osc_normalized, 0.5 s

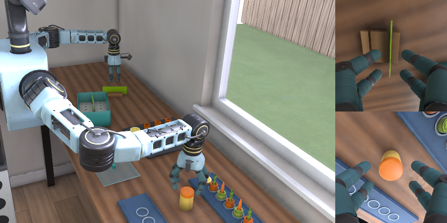R 448 -493 92, 0 1 -100, 71 -70 -1, 60, tips 19 -38 131, 19 38 131, -19 38 131, -19 -38 131. L 546 405 103, 2 0 -100, -32 -95 -1, 29, tips 18 23 131, 19 -23 131, -19 -23 131, -19 23 131. Base. Camera -103 -1266 856, 45 76 -47, 88 -48 6

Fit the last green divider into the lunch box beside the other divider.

[0.000, 0.001, -0.004, 0.000, 0.000, 0.000, -0.08, 0.000, 0.000, 0.000, 0.000, 0.000, 0.000, 0.000, 0.000, 0.000, 0.000, 0.000, 0.000, -0.001, 0.005, -0.079, -0.004, 0.007, -0.011, 0.47, 0.000, 0.000, 0.000, 0.000, 0.000, 0.000, 0.000, 0.000, 0.000, 0.000, 0.000, 0.000, 0.000, 0.000, 0.000]
